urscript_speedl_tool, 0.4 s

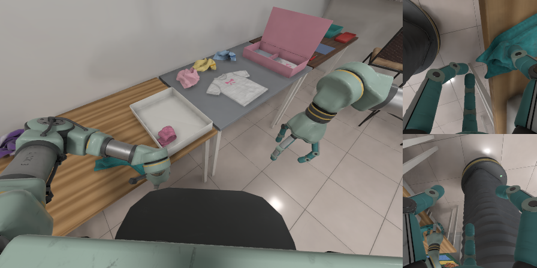R 275 426 263, -15 98 -10, 1 -10 -100, 89, tips 0 -53 147, 46 26 146, -46 26 147. L -188 646 256, -20 97 13, -82 -24 52, 47, tips 0 71 146, 10 -6 146, -10 -6 146. Base. Head 3 52. Camera 1425, 0 79 62, 100 0 0

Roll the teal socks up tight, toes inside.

speedl(in_tool([0.001, 0.000, 0.000, 0.00, 0.00, 0.00]), a=5) # right
rq_move(93) # right
set_thumb([0.000, 0.000, 0.000]) # right
set_index([0.000, 0.000, 0.000]) # right
set_middle([0.000, 0.000, 0.000]) # right
speedl(in_tool([0.003, -0.009, 0.015, -0.27, 0.01, -0.03]), a=5) # left
rq_move(173) # left
set_thumb([0.000, 0.000, 0.000]) # left
set_index([0.000, 0.000, 0.000]) # left
set_middle([0.000, 0.000, 0.000]) # left
set_base([0.000, 0.000, 0.000])
set_head([0.00, 0.00])
